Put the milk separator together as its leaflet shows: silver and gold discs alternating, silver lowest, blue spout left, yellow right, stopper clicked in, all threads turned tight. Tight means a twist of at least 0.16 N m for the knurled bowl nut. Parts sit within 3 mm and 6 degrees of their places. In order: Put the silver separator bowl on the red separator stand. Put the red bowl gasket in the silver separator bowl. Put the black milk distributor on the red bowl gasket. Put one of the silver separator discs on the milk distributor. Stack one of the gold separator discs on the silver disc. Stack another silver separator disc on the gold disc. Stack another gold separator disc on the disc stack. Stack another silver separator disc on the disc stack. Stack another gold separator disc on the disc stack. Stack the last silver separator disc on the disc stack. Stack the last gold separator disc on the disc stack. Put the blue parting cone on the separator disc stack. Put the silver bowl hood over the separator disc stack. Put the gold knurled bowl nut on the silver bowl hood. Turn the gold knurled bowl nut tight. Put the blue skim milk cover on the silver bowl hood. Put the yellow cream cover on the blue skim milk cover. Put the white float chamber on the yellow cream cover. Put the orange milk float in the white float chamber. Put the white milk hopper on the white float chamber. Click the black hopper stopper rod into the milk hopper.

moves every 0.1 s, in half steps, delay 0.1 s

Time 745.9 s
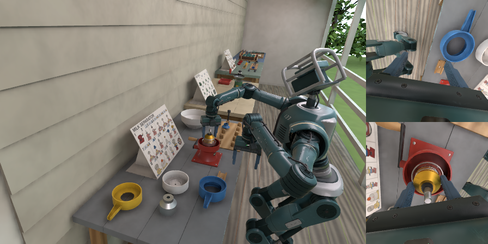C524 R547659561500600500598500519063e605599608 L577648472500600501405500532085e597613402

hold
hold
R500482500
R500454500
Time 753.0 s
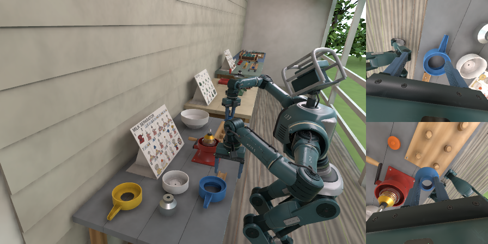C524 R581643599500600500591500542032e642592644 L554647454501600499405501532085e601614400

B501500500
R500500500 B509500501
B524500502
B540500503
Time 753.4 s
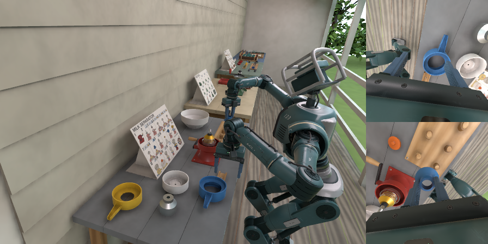C524 R577642600499600500591501542032e637592645 L551647455500600500405500532085e597614401

R496504501499500498500 B549500504
B549501505
B541501504
B528500502
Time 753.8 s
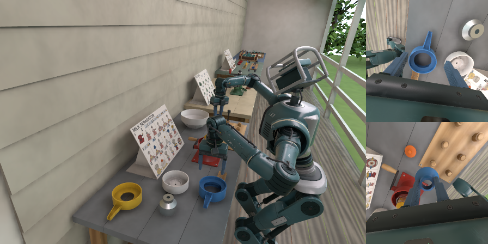C524 R558643606500600500590500543032e616592652 L534647460501600499405501531085e579614407

B512500501
hold
hold
hold
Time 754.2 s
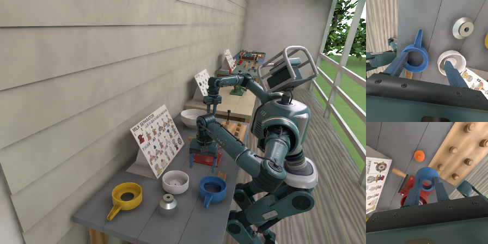C524 R553643607500600500590500543032e613592653 L529647461501600500405501531085e577614408

R498500501
hold
hold
hold
R495494473
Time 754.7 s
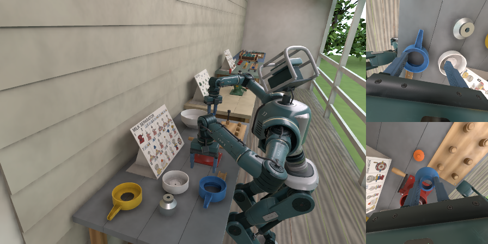C524 R553643607500600500590500543032e613592653 L529647461501600500405501531085e577614408

R492486444
R489480423
R487480411
R486482404
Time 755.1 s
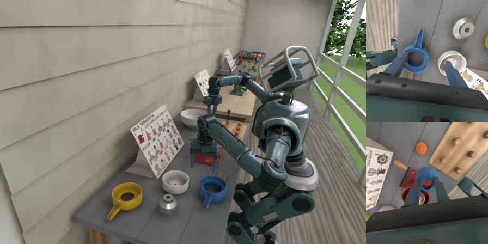C524 R551639591500600500590500543032e604588645 L529647461501600499405501531085e577614408

R486486404
R485492405
R486498407
R489506417e459486440
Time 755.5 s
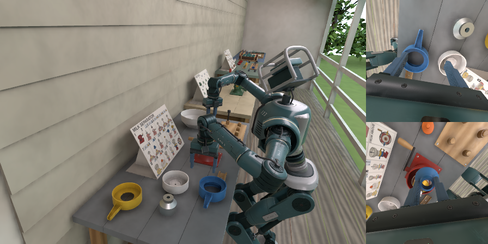C524 R548637573500600500590500543032e592584632 L529647461501600499405501531085e577614408

R490508433
R494506463
hold
R500500500
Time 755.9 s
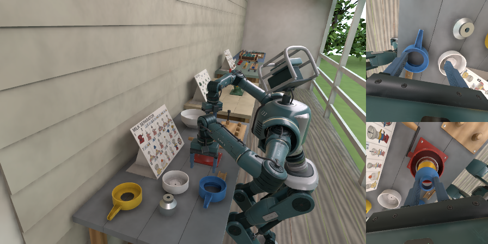C524 R547638561500600500590500543032e588583625 L529647461501600500405501531085e577614408

hold
R500504500
R500522500
R498542501501500502500
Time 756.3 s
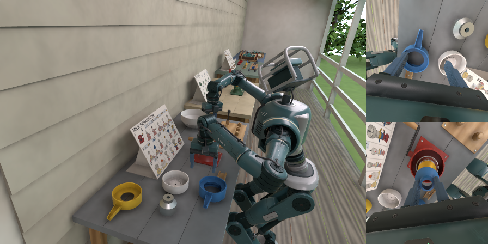C524 R547639561500600500590500543032e587584625 L529647461501600500405501531085e577614408

R498554501
R500556500
R500544500
R500528500
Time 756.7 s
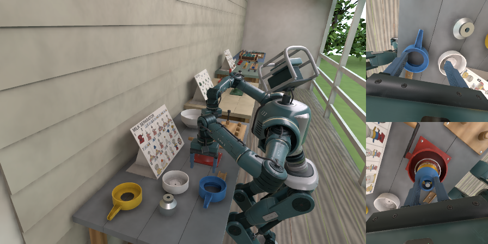C524 R546650561500600500590500543032e586589625 L529647461501600500405501531085e577614408

R500514500
hold
hold
hold
R500500500500500500514
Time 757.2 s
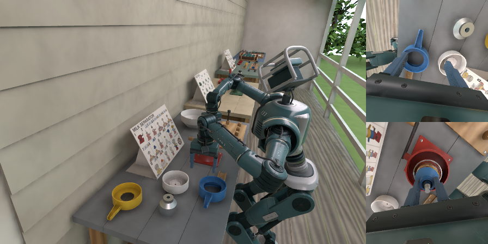C524 R546653561499600500590500543032e585589626 L529647461501600500405501531085e577614408

hold
hold
hold
R500484500 L489508496500500500510
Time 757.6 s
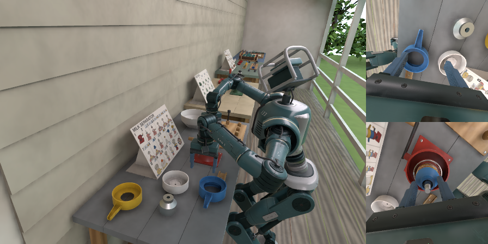C524 R546653561499600500590500543046e585589626 L529647461501600500405501531085e577614408

R500456500 L465524490
R501444504 L444538484
R506454510 L435546479500502500500
R519472531 L429550479
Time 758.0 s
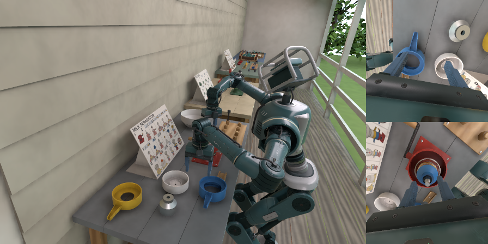C524 R547643562499600500590501543046e588585626 L519655458501600500405501531092e573615410

R534488561 L426550479
R542498580 L426548479
R549504587 L428548477500502503500
R550506589 L432548479
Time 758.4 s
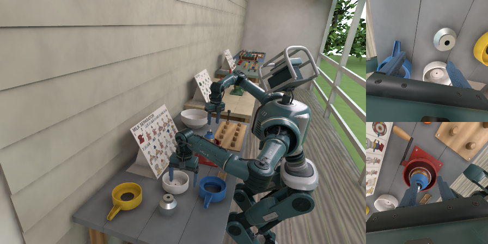C524 R554642576499600500590501543046e599586640 L505664454501600500405501532095e566617414

R548506590 L440542483
R548508590500500497500 L458528488
R550508589e587522555 L480512496
R551506590e591524548
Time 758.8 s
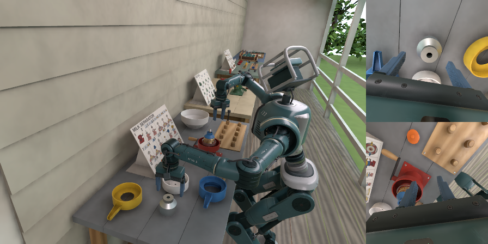C524 R566644598500600500590500543046e617591654 L494672451501600500405501532095e561619418

R550506589e593528541
R548508590
R548506590
R550506589
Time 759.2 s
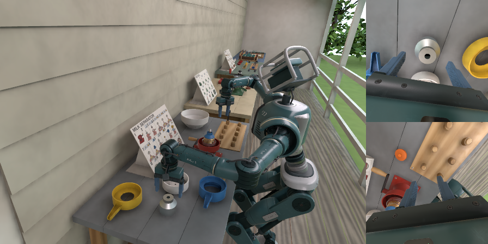C524 R576645616500600500590500543046e638599662 L494672451500600500405500532095e561619418

R550506589
R548506590
R548506590
R546506587499500498500
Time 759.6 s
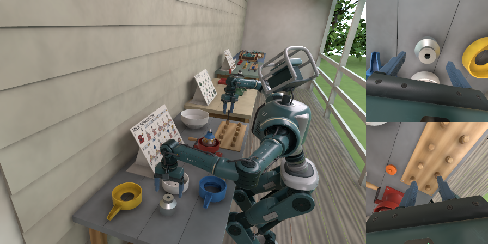C524 R588646638500600500590500543046e657609664 L494672451500600500405500532095e561619418

R542506580
R531504558
R514502525
R501500504
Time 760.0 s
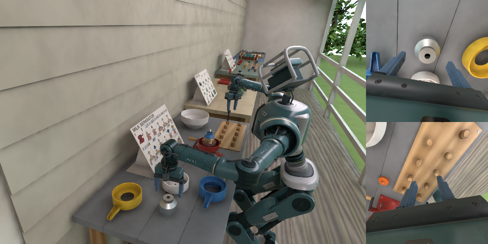C524 R595647650500600499590501543046e666613662 L494672451500600500405500532095e561619418

hold
R500500500
L500514500
L498540501
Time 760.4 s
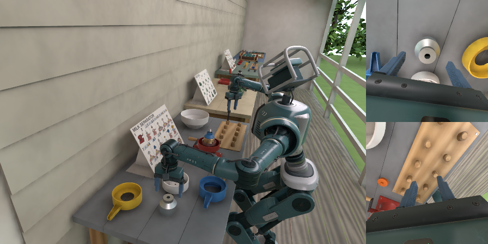C524 R594647650500600499590500543046e666613662 L494672451500600500405500532095e561619418

L498562501
L500570500
L500562500e495508504
L500546500
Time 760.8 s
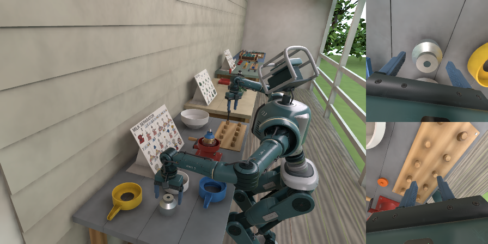C524 R594647650500600499590500543046e666613662 L494686451501600500405501532095e560622419

L500526500
L502512499
hold
L500500500
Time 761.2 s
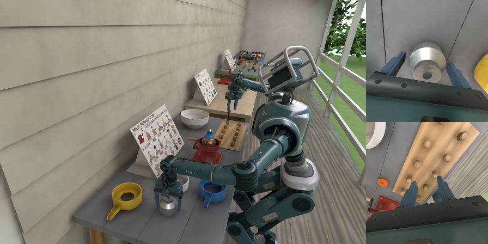C524 R594647650500600499590500543046e666613662 L494691451500600500405500532095e560623419

L500500500500500500469
hold
hold
hold
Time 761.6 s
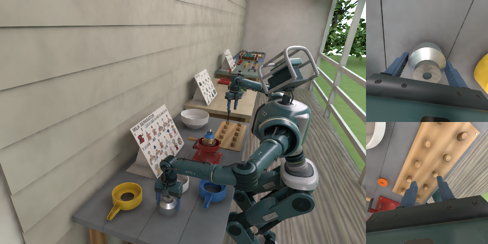C524 R594647650500600499590500543046e666613662 L494691451500600500405500532075e560623419

hold
hold
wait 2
L500470503
L505438509
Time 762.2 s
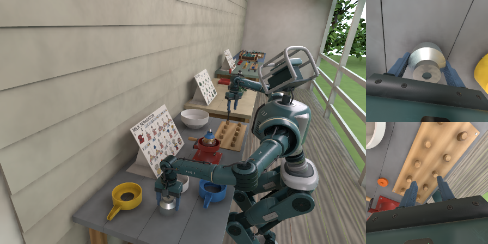C524 R594647650500600499590500543046e666613662 L494689451500600500405500532075e560622419

L515422530
L526426552
L534436571
L539446580
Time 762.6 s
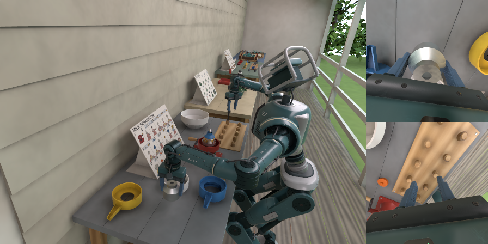C524 R594647650500600499590500543046e666613662 L499673461500600500405500532075e560619419

L540450584
L540452584e476484518
L540452584
L540450584
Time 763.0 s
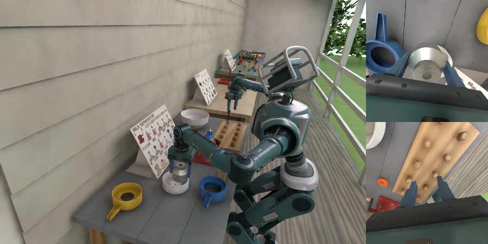C524 R594647650500600499590500543046e666613662 L508662480500600499405500532075e556617423

L542452585
L540452584
L542450583
L542450583
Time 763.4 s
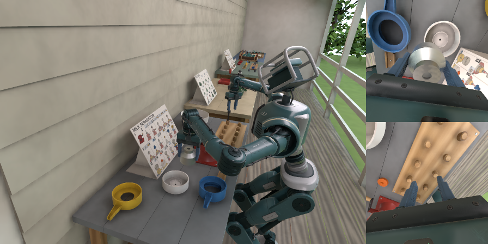C524 R594647650500600499590500543046e666613662 L517651498500600499405500532075e547614432

L540452584
L542454585e467460560
L543460587e471452564
L543464587e473460570
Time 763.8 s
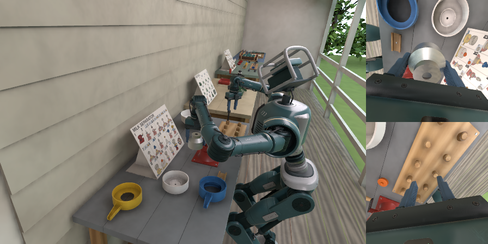C524 R594647650500600499590500543046e666613662 L527641519500600499405500532075e540606446

L543472590e479456574
L544478591e484454577
L545484593503500500500e487466583
L547492594e489478586
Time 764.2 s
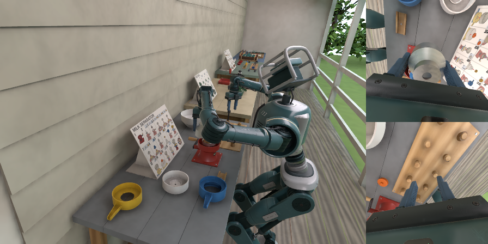C524 R594647650500600499590500543046e666613662 L535637537500600500405500532075e536597464

L545500593
L544506591
L539506580
L532506562
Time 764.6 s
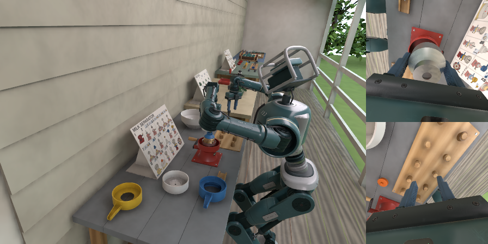C524 R594647650500600499590500543046e666613662 L545637556500600500405500532075e535595483

L519504534
L505500512
hold
hold
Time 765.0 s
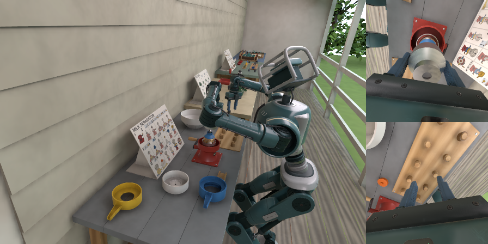C524 R594647650500600499590500543046e666613662 L547638561500600501405500532075e535595488

L499522498
L496544498
L496558498e493524495
L498564501e494526500
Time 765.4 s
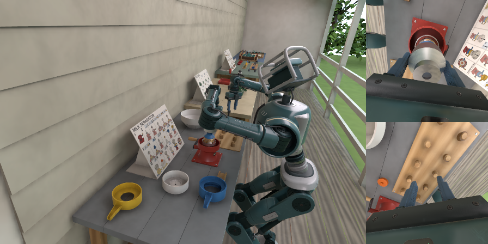C524 R594647650500600499590500543046e666613662 L547646561500600500405500532075e534599487

L501568502e494530500
L500564500
L499548498
L502532499
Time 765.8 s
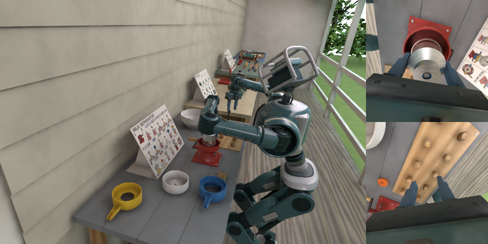C524 R594647650500600499590500543046e666613662 L547661561500600500405500532075e533606487

L500514500
L500504500
hold
hold
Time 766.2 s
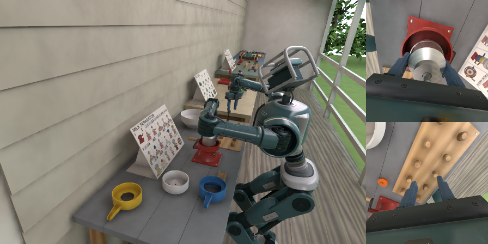C524 R594647650500600499590500543046e666613662 L547662561500600501405500532075e533607487

L500500500500500500514
hold
hold
hold
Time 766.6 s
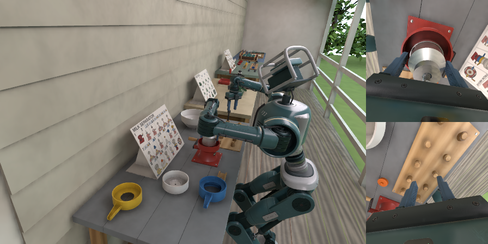C524 R594647650500600499590500543046e666613662 L547662561500600500405500532089e533607487

R498502504501498502503 L500494500
R484514524504488505500 L500470500
R469530547507478508500 L499446496
R463538561508472509500 L497440481
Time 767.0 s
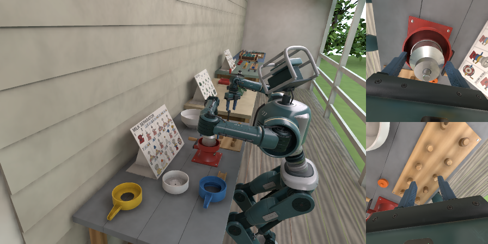C524 R591650656497600502586502551049e666613662 L547656561500600501405500532089e533604487

R460540564508470512500 L493444461
R458540565508468512500 L488464437
R460538564508468512500 L485486415e502494414
R460538564509468513500 L482498405e507500404
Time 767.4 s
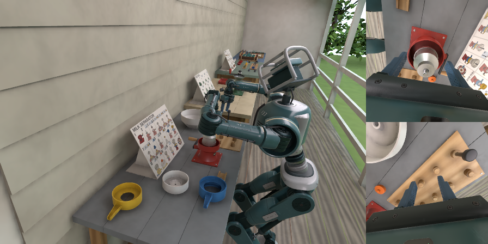C524 R582659669488599505571505570049e664614663 L544648548500600501405500532089e534601473

R460538564509468513500 L482500402e515504403
R460540564509470511500 L482500402
R458538562510470512500 L482500402
R458538562509468513500 L482500402
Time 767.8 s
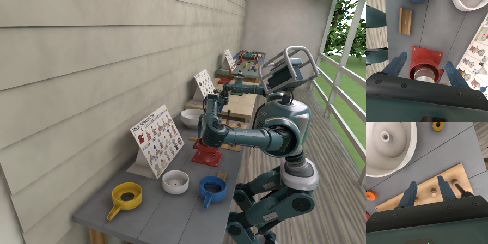C524 R573668683478597507552505585049e659614664 L540647526500600501405500532089e538603451

R461538562509468513500e470494502 L482500402
R460538564509468513500 L482500402
R458536562509470513500 L482500402
R458538562508470512500 L482500402497500500500
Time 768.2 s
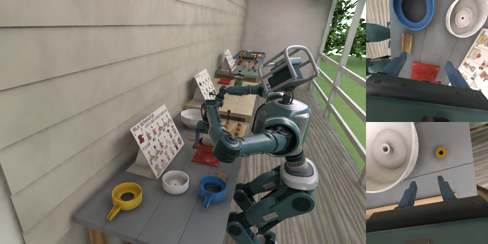C524 R564676697468594507530504595049e651613664 L537647504500600501405500532089e549607431

R458538562508468512500 L482500402
R460536561508470512500 L482500402
R465530554508476512500 L483500404
R478518532507486508500 L483500404
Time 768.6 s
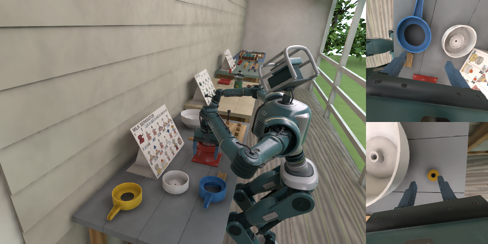C524 R556684709459591503509501600049e638617664 L533647483500600500405500532089e563611417

L482500402
L484500408
L486500422
L492500454
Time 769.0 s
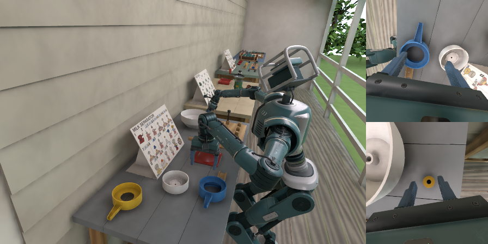C524 R555685711458591504507499600049e636618664 L529647463500600500405500533089e576613409

L497500484
hold
hold
R500500500
